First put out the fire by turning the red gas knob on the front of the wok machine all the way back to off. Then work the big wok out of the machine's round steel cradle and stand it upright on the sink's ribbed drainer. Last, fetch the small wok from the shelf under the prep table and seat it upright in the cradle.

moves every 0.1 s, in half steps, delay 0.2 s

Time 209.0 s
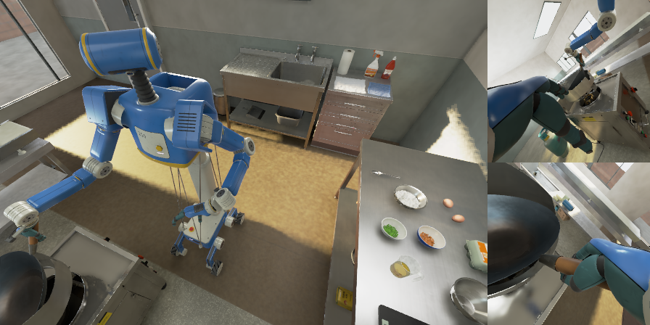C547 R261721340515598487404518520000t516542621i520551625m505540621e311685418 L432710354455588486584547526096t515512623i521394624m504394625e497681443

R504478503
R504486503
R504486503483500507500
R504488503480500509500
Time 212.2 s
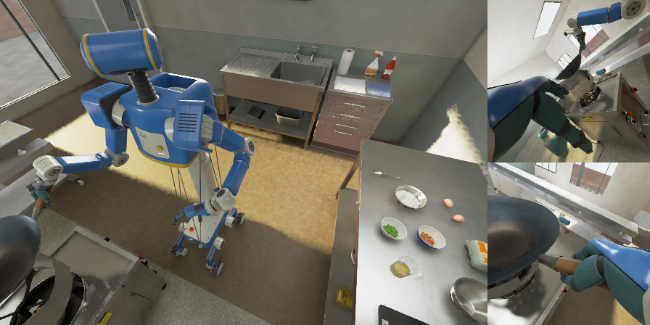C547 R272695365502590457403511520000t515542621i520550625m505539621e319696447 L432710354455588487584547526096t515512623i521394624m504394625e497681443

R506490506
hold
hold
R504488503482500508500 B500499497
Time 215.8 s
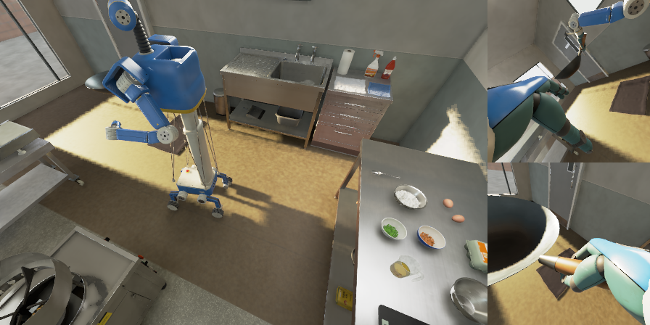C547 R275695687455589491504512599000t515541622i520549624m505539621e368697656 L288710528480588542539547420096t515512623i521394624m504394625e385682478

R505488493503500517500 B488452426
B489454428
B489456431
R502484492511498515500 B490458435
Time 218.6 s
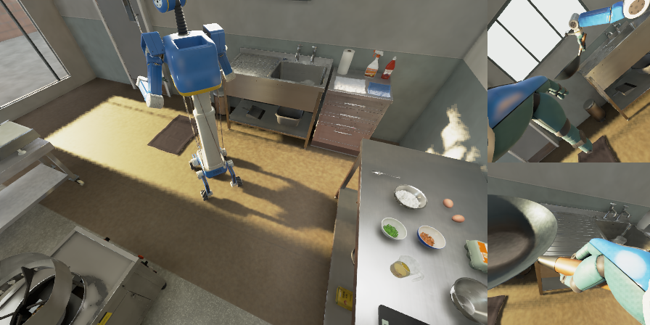C547 R436695785467589532582510556000t515540622i521549624m505539620e462697695 L317710679522588542460547422096t515512623i521394624m504394625e331682575

R502490499517500509500 B568511423
B568512422
R503492498516500507500 B569512422
R505490493 B570512421
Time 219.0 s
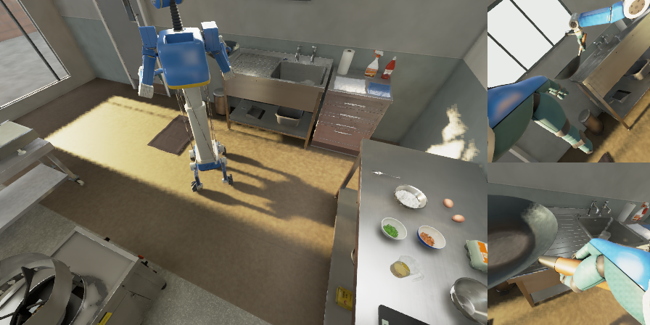C547 R455695798476589538593510536000t515540622i520549624m505539620e460697703 L314710721531588536443547433096t515512623i521394624m504394625e305682618

B568511423
B565511426
B562511428
B558511433
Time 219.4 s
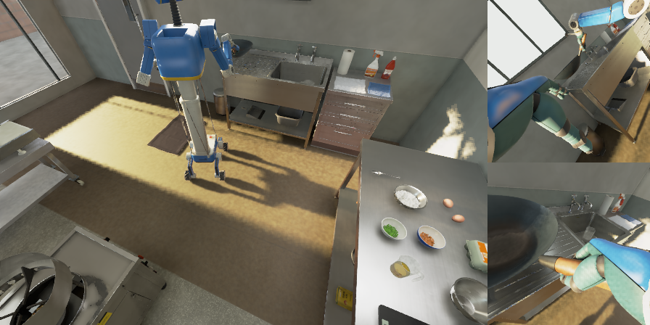C547 R478695806485589543599511513000t515540622i520549624m505539620e460697713 L323711765539588527429547448096t515512623i521394624m504394625e289682666

B553510439
B547509446
B541508453
B534507460
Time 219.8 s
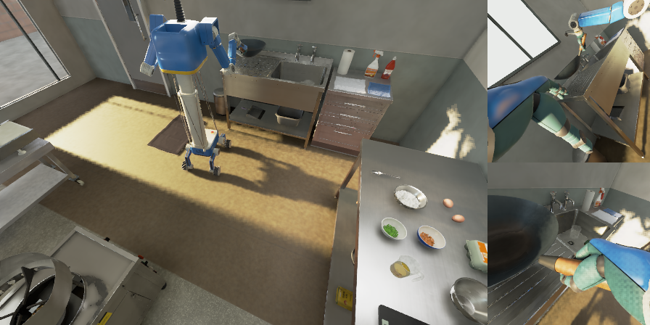C547 R498695809493589545599511493000t515540622i520549624m505539620e462697721 L338710799543588519420547463096t515512623i521394624m504394625e285682707

B527506468
B520504477
B512503486
hold
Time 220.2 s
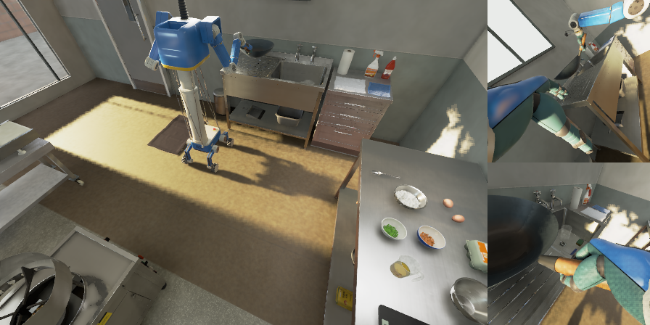C547 R510696808498589545598511482000t515540622i520549624m505539620e463697724 L350710817545588514416547473096t515512623i521394624m504394625e286682728

R495486491518498492500
R492486491517498490500
hold
hold
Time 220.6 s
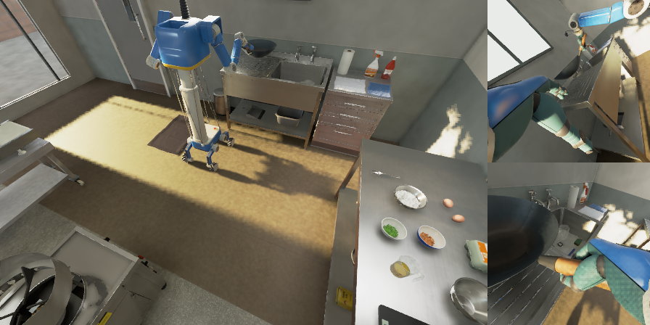C547 R511695807499589546597511481000t515540622i520549624m505539620e463697724 L351710819545588513416547474096t515512623i521394624m504394625e286681730

R498490501
hold
hold
hold
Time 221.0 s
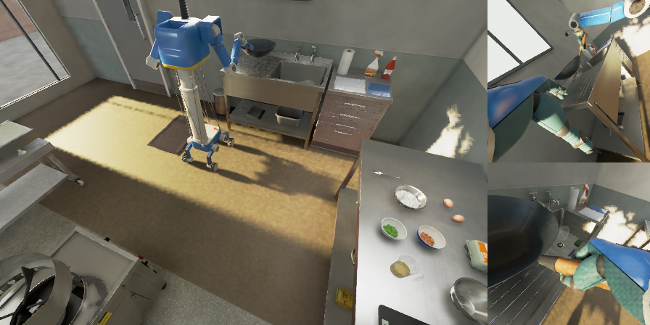C547 R511695807499589546598510481000t515540622i520549624m505539620e463697724 L351710819545588513416547474096t515512623i521394624m504394625e286682730

R493488495
R480496509
R464504525518502495500
R447514544518504495500
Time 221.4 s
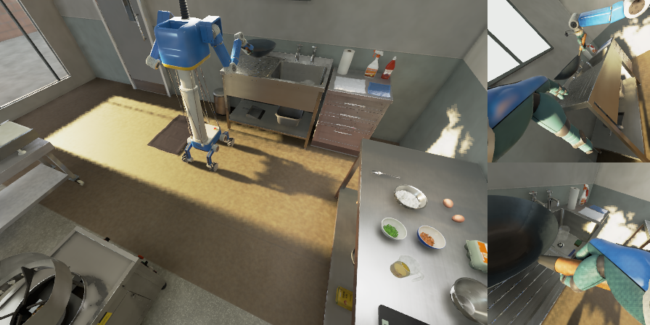C547 R511695807500589546598510481000t515540622i520549624m505539620e463697725 L351710818545588513416547474096t515512623i521394624m504394625e286682730

R436518554518504495500e471506535
R437528551518504495500e473504529
R447538541518504495500e468504516
R464552522518502495500e463502495
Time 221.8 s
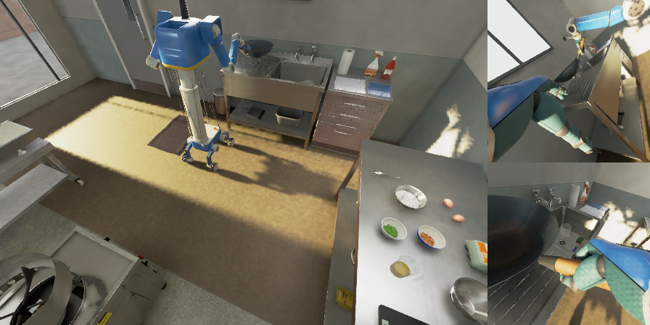C547 R501701817500589546597512478000t515540622i520549624m505539620e458699731 L351710819545588513416547474096t515512623i521394624m504394625e286682730

R481560506e470502483
R492564498517500493500e484500472
R497560495517500493500e494498473
R501546493515500494500e497496479
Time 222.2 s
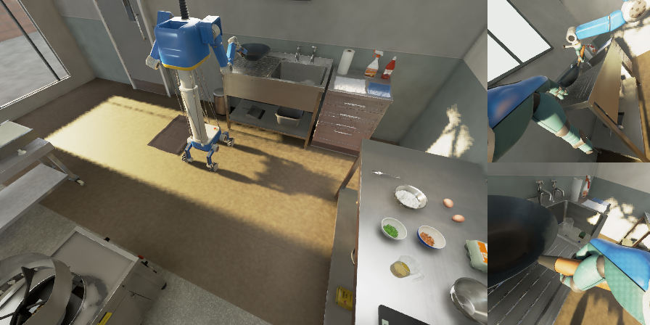C547 R495712822499589545596513477000t515540622i520549624m505539620e454700731 L351710819545588513416547474096t515512623i521394624m504394625e286682730

R499530494e493498488
R499518494517498493500e493498492
R497514495517498493500e492498493
R496514493e493498495
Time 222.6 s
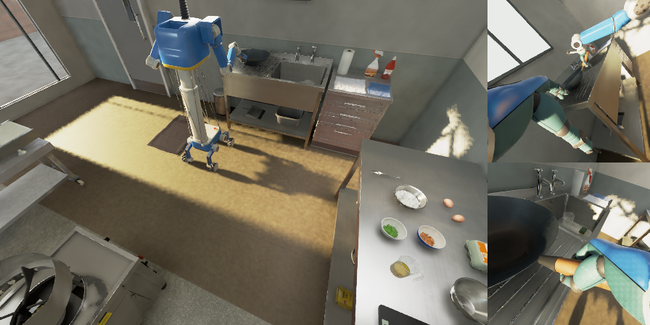C547 R495724822498590543596514476000t515540622i520549624m505539620e453701728 L351710819545588513416547474096t515512623i521394624m504394625e286682730

R496512493513500495500e495498498
Re497500504
hold
hold
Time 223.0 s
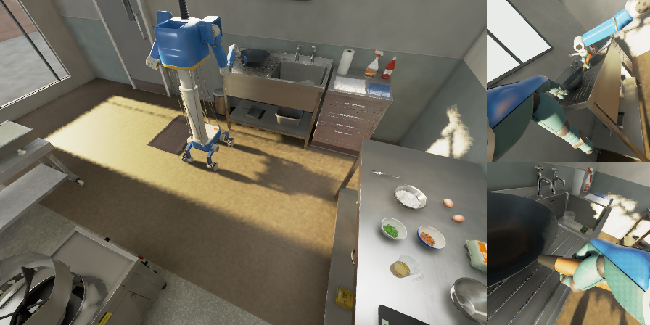C547 R495728822499589545596513476000t515540622i521548624m505539620e453701726 L351710818545588514416547474096t515512623i521394624m504394625e286682730

R500494496
hold
R499500498493500504500t501513496i498483492m500498499
Rt500501500i500499500m500499500
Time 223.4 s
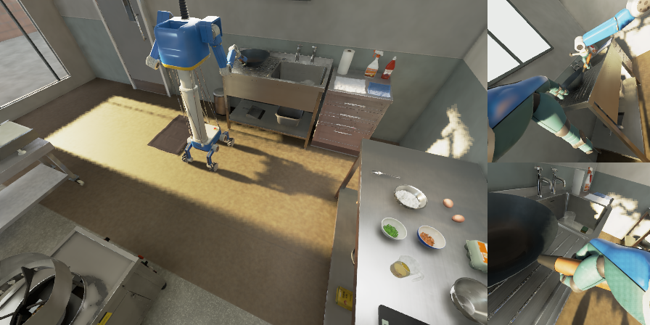C547 R495728822499589546596513477000t515540622i521548624m505539620e452701726 L351710818545588513416547474096t515512623i521394624m504394625e286682730

Rt500498500i500502500m500502500
Rt499496500i500503499m500505500
Rt499488501i500515501m500518502
Rt498473501i500522500m500534506
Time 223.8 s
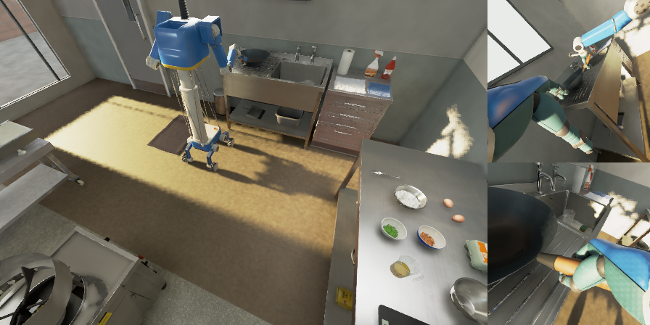C547 R495728822497591542596514476000t516539622i521551624m505540620e453700728 L351710818545588513416547474096t515512623i521394624m504394625e286682730

Rt498470502i500522501m500528505
Rt499486501i500512500m499518502
Rt500500501m499508500
Ri500501500
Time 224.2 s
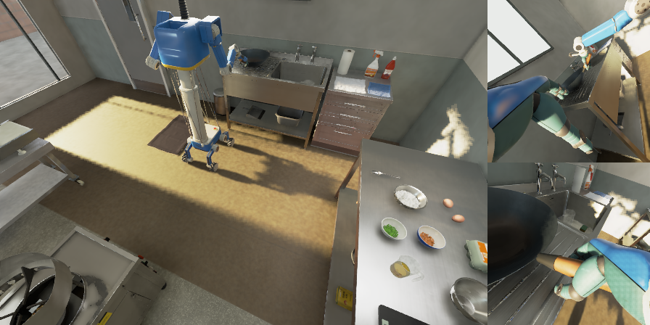C547 R495728822497590543596514476045t515512624i521574625m505570625e453700728 L351710818545588514416547474096t515512623i521394624m504394625e286682730

R501488493t500504500i500502500m500504500
R499474487t500501500
R501456477t500498500i500504500m500504500
R501442469
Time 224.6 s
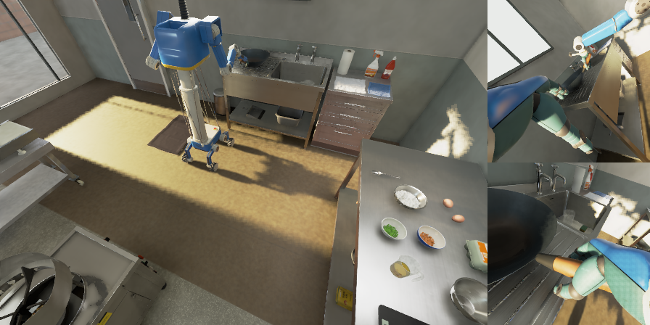C547 R495727821497590543596514476043t515518624i521576625m504576625e453700727 L351710818545588513416547474096t515512623i521394624m504394625e286682730

R501432465t500495500i500504500m500504500
R498430464m500503500
R490430458i500502500m500503500
R478432448
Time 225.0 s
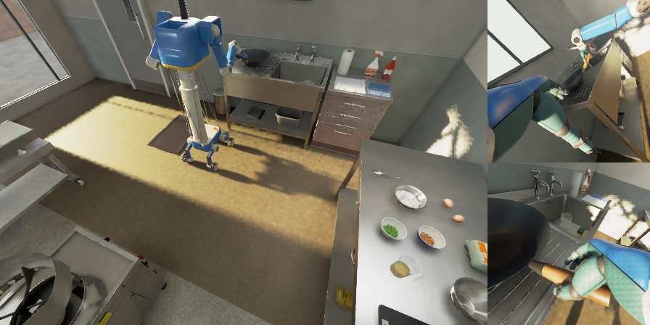C547 R495714815497590543596514476051t515514625i521580625m504580625e454700725 L351710818545588514416547474096t515512623i521394624m504394625e286682730

R465434437e498500467
R455436429e495500462
R460450424501500497500e490500453
R476474429502500495500e482500439
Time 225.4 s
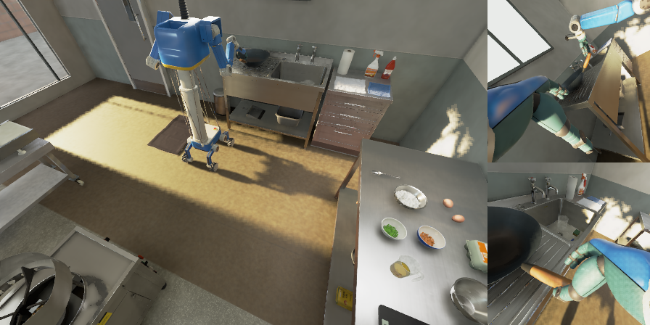C547 R489701803498590543596514476053t515513624i521581625m504581625e453700719 L351710818545588513416547474096t515512623i521394624m504394625e286682730

R499508436505500493500e476494417
R523542443508502489500e466486395
R541568447510504485500e463478385
R550580449512504484500
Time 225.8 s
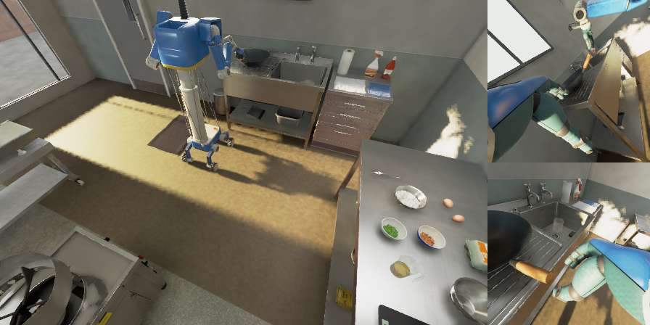C547 R488702791502589546597510476053t515513624i521581625m504581625e449699703 L351710818545588513416547474096t515512623i521394624m504394625e286682730

R547576453510502485500
R540566461509502488500
R528544473507502492500
R514520488
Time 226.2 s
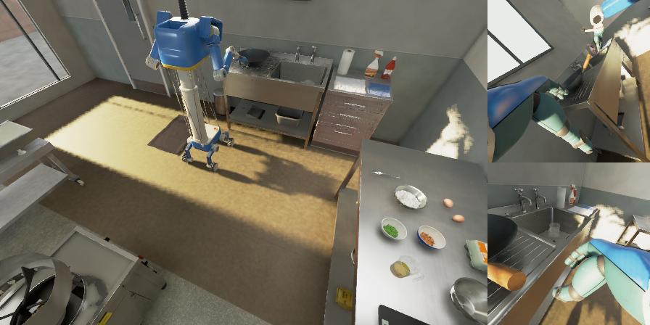C547 R497717782512585552597502475054t515513624i521581625m504581625e442694685 L351710818545588514416547474096t515512623i521394624m504394625e286682730

hold
hold
hold
hold
hold
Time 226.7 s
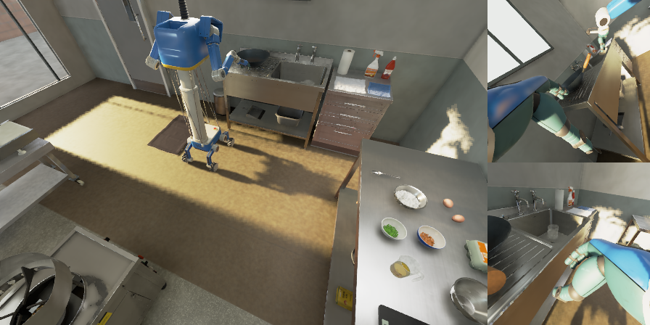C547 R499720780514584553597501474054t515513624i521581625m504581625e441693683 L351710818545588514416547474096t515512623i521394624m504394625e286682730

R502502499
hold
hold
hold
hold
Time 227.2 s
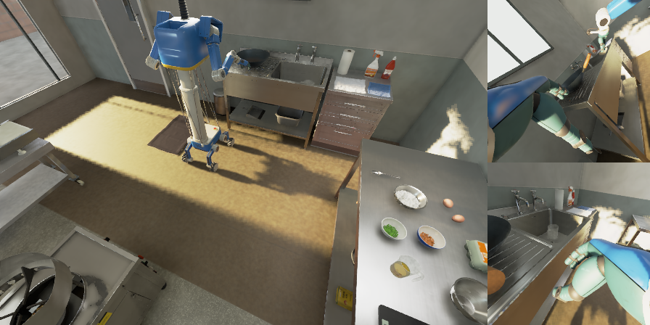C547 R499720780514584553597501474054t515513624i521581625m504581625e441693683 L351710818545588514416547474096t515512623i521394624m504394625e286682730

B501496497
B502489492
B504481487
B506474481
B507466476
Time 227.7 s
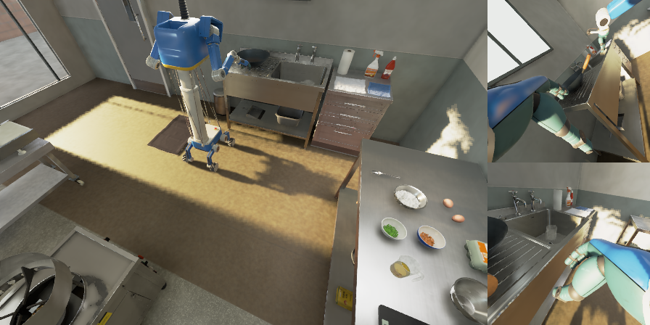C547 R502719778515584553596500473054t515513624i521581625m504581625e442693682 L354710818546588513416548475096t515512623i521394624m504394625e288682731

B508460472
B510454467
B511449463
B511443459
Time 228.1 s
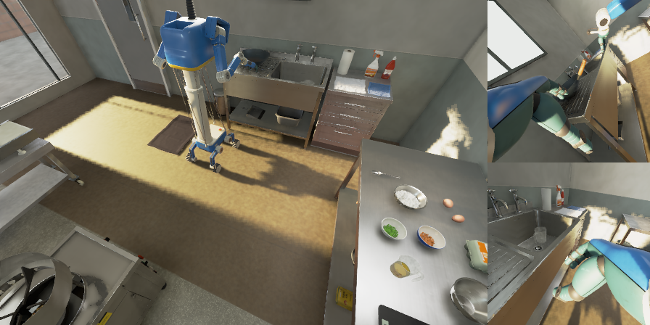C547 R525720762519584551593501464054t515513624i521581625m504581625e457693671 L382710815547588509413547483096t515512623i521394624m504394625e308682735

B511440456
B512436453
B513434453
B513432451
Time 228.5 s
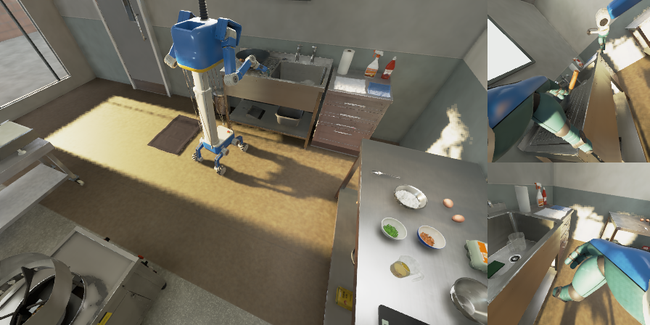C547 R555720735526584548588501452054t515513624i521581625m504581625e475693654 L419710807547588502412547495096t515512623i521394624m504394625e335682737

B513430450
B512431451
B512432451
B512434452
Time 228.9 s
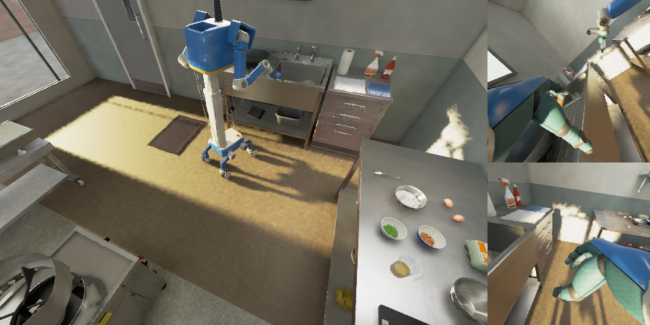C547 R584720700533584544579501439054t515513624i521581625m504581625e492693632 L461710792547588495412547508096t515512623i521394624m504394625e367682735

B512437454
B512440457
B511445460
R497496502499500498500 B510450463
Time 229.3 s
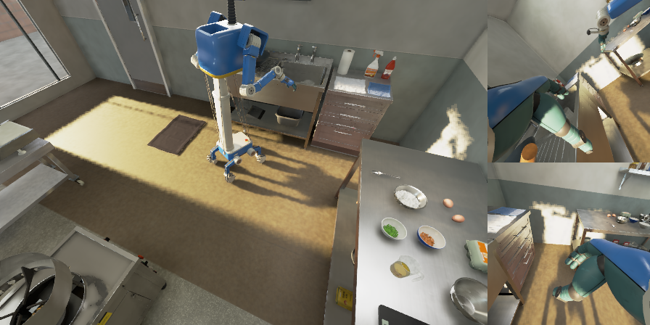C547 R606720663539584539570501429054t515513624i521581625m504581625e505693610 L497710772546588489414547521096t515512623i521394624m504394625e396682730

B509455467
B508462473
B507469477
B505476482
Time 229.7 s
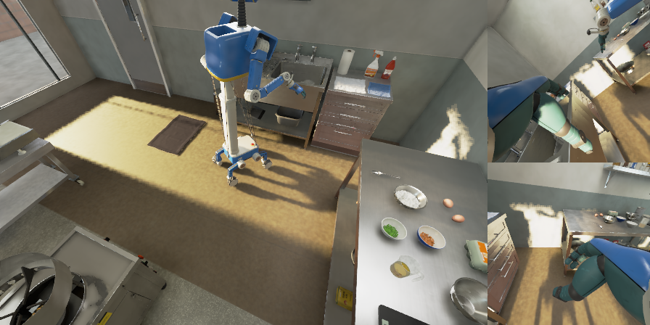C547 R618721635543583535563501422054t515513624i521581625m504581625e512693593 L521710754544588484417547529096t515512623i521394624m504394625e416682723

B504483488
B502491494
B502497497
B505498495
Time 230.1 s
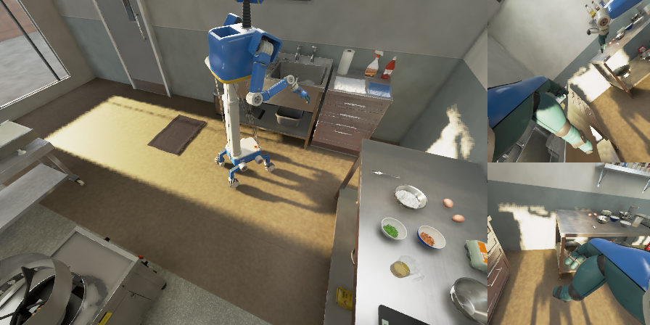C547 R622720624544583533559501420054t515513624i521581625m504581625e515693586 L530710746543588483418547533096t515512623i521394624m504394625e424682720

B512496490
B518493485
B525490479
B531488474
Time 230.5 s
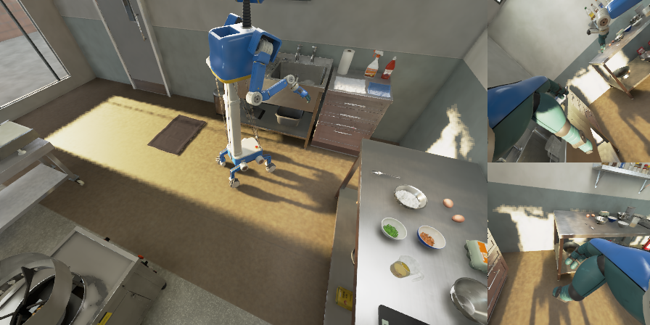C547 R623719623545583532558500418054t515513624i521581625m504581625e516693586 L533710747544588481419548534096t515512623i521394624m504394625e427682721

B537486469
B541483464
B546481460
B551480456
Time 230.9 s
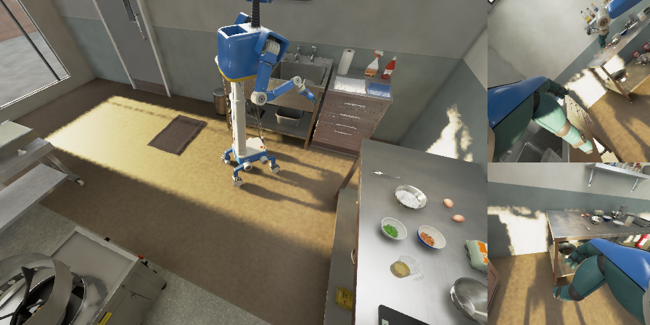C547 R637720611548583527549500413054t515513624i521581625m504581625e527693585 L561710744541588477423547542096t515512623i521394624m504394625e453682729

B555478452
B559476449
B561475447
B563474445
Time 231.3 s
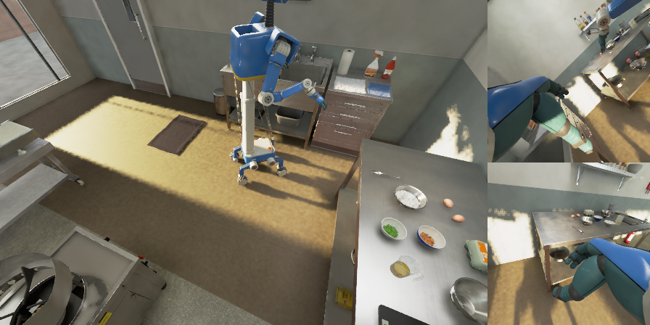C547 R654720593551583520536500407054t515513624i521581625m504581625e541693583 L597710735538588471430547553096t515512623i521394624m504394625e488682736

B564473444
B566472442
B567472442
B566472442
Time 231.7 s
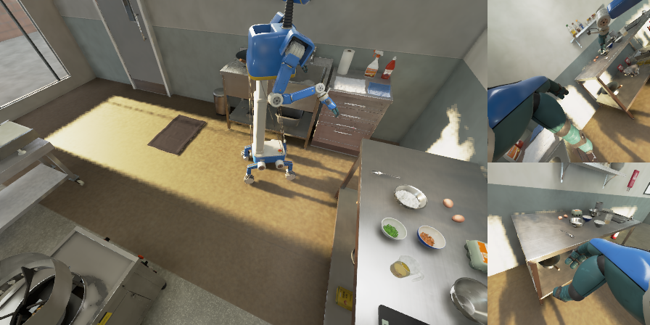C547 R670720568554583511519500402054t515513624i521581625m504581625e557693577 L639710718532588465440547564096t515512623i521394624m504394625e532682737

B565472443
B563473445
B561475447
B558476449
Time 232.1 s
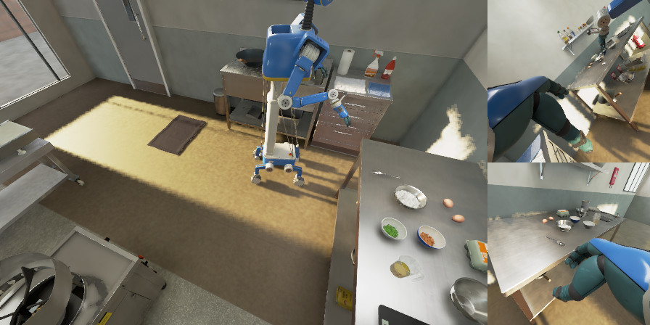C547 R682720543555584502504500400054t515513624i521581625m504581625e569693571 L673710696526588461450547573096t515512623i521394624m504394625e565682733

B555478452
B552479455
B547481460
B542483464
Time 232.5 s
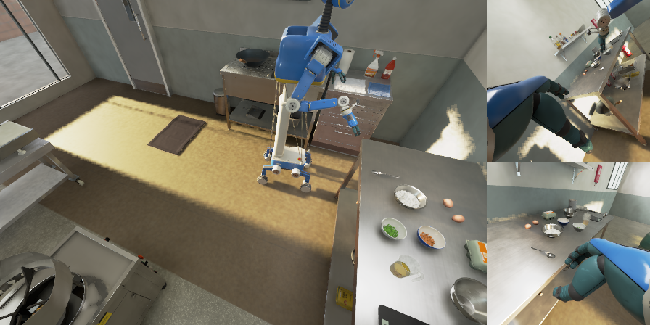C547 R689720514555584493487500401054t515513624i521581625m504581625e584693560 L707710667519588457463547580096t515512623i521394624m504394625e611682720

B537486468
B530488473
B524490478
B519493483
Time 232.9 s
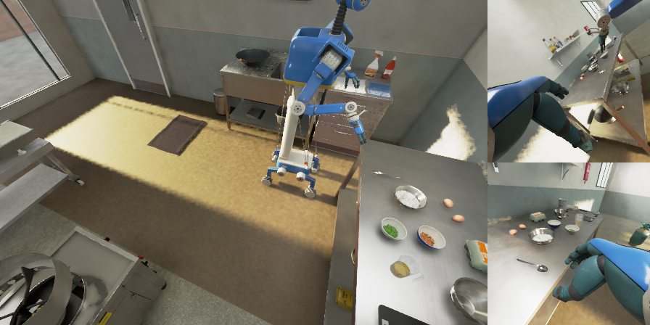C547 R691721496554584488477501403054t515513624i521581625m504581625e591693553 L724710646515588456471547584096t515512623i521394624m504394625e633682709

B513496489
hold
hold
hold
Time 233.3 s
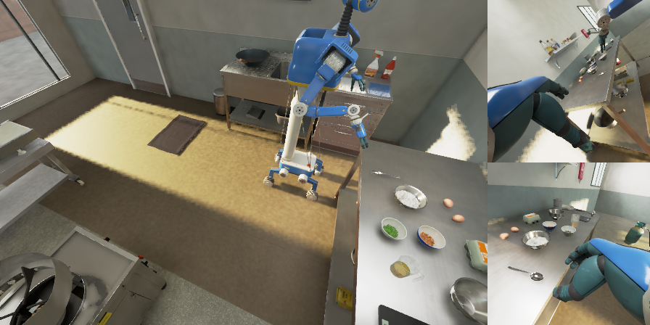C547 R691721490553584486474501403054t515513624i521581625m504581625e593693550 L729710639513588455475547585096t515512623i521394624m504394625e641682705

hold
hold
hold
hold
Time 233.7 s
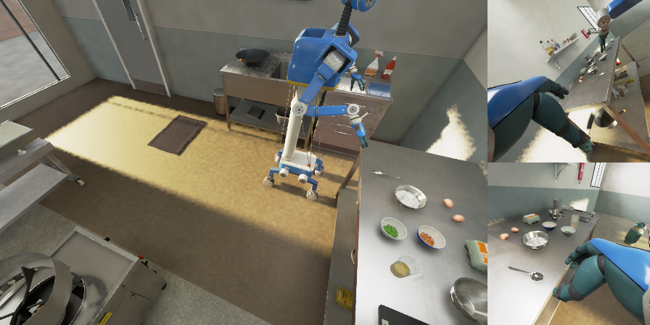C547 R690720491553583486474500403054t515513624i521581625m504581625e593693550 L728710640513588455475547584096t515512623i521394624m504394625e641682705

R499502498 L499500498
R498508501e500510500 L498506501e500510500
R498516501e500520500 L498516501e500520500
R500524500e500530500 L500526500e500530500
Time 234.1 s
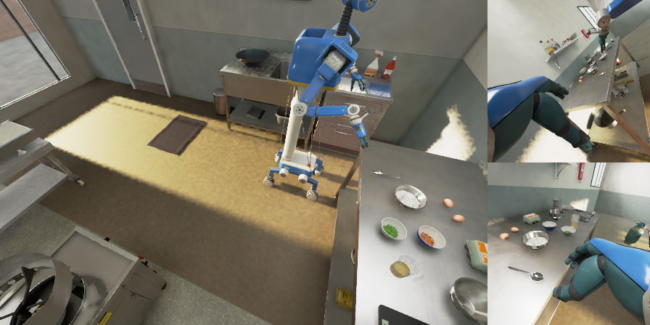C547 R690721491553583486474500403054t515513624i521581625m504581625e593693550 L728711640513588455475547584096t515512623i521394624m504394625e641682705

R500532500e500536500 L500534500e500536500
R500542500e500542500 L500542500e500542500
R500550500e499546503 L500550500e500546500
R500554500e499546503 L500554500e499546498
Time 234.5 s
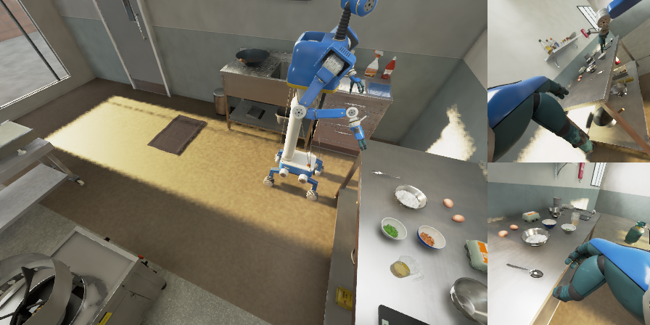C547 R690727491553583486474500403054t515513624i521581625m504581625e593698550 L729717640513588455475547584096t515512623i521394624m504394625e641687705

R498550501e499546503 L498550501e499546498
R498546501e500546500 L498546501e499546498
R500544500e500546500 L500544500e500546500
R500544500e500544500 L500544500e500544500
